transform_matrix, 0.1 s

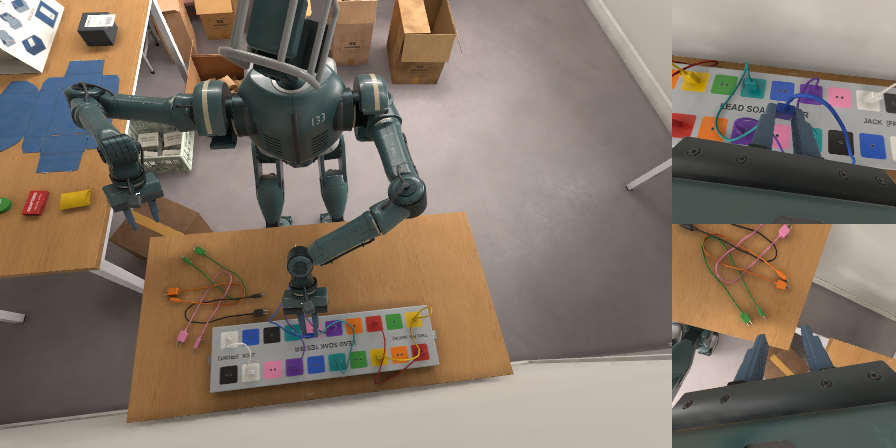R 317 -400 262, 36 -14 -92, 51 -80 32, 43. L 617 -2 140, 71 5 -70, -6 -99 -12, 21. Base. Camera 711 19 1045, -40 8 -91, 10 99 4
right matrix: 0.782 0.511 0.358 0.317 0.585 -0.800 -0.136 -0.400 0.217 0.316 -0.924 0.262; gripper: 0.043
left matrix: 0.703 -0.055 0.709 0.617 -0.124 -0.991 0.046 -0.002 0.700 -0.120 -0.704 0.140; gripper: 0.021
base: 0.000 0.000 0.000

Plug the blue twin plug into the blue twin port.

right matrix: 0.782 0.511 0.358 0.317 0.585 -0.800 -0.136 -0.401 0.217 0.316 -0.924 0.262
left matrix: 0.681 -0.010 0.732 0.645 -0.028 -1.000 0.012 0.004 0.732 -0.029 -0.681 0.115; gripper: 0.000
